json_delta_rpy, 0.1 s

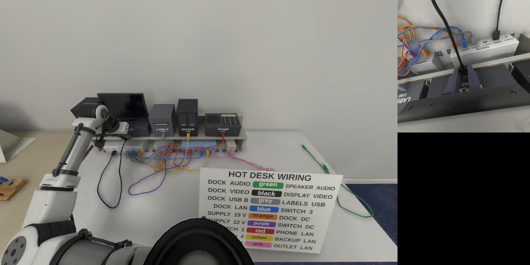R 722 362 150, 38 0 -92, 0 100 0, 19. Base. Head 0 43. Camera 253 0 622, 73 0 -68, 0 -100 0

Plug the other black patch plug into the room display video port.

{"arm": {"position": {"x": 2.5, "y": -0.4, "z": -0.1}, "grip": 0.00}}
